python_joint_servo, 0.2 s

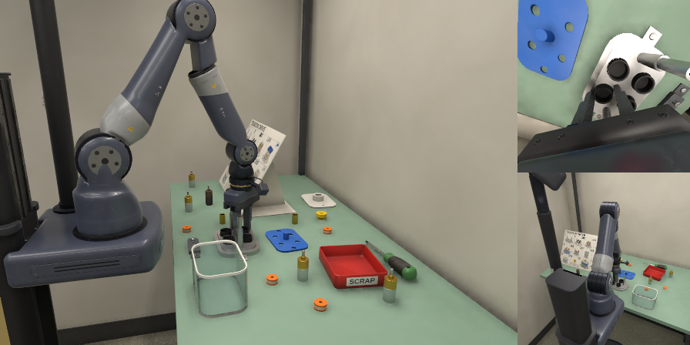R joints -12 41 113 0 26 57, 390 73 851, 0 0 -100, -70 -71 0, 38. Torso joints 540. Base. Camera 212 -859 1276, 23 94 -27, 97 -23 0
arm.servo_j([-0.214, 0.715, 1.970, 0.004, 0.456, 0.991])
arm.gripper.move(0.038)
torso.move(0.540)
base.move(0.000, 0.000, 0.000)

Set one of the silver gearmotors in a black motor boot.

arm.servo_j([-0.210, 0.672, 1.969, 0.004, 0.500, 0.987])
